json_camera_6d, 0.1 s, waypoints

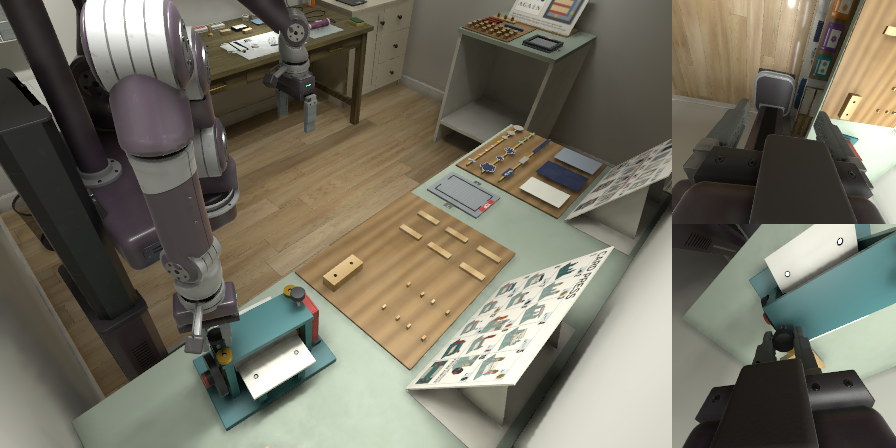R -213 204 724, -5 73 69, 96 -17 24, 28. L -103 -271 1048, -5 72 69, 70 52 -49, 94. Base. Camera 1679, 5 -72 -69
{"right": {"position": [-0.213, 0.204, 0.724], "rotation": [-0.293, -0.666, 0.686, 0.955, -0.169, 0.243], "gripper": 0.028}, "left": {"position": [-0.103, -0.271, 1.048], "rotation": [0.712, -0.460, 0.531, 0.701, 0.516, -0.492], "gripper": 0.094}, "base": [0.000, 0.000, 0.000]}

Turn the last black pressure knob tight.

{"right": {"position": [-0.209, 0.206, 0.722], "rotation": [-0.162, -0.673, 0.722, 0.986, -0.077, 0.149], "gripper": 0.000}, "left": {"position": [-0.102, -0.271, 1.049], "rotation": [0.712, -0.459, 0.532, 0.701, 0.516, -0.492], "gripper": 0.094}, "base": [0.000, 0.000, 0.000]}
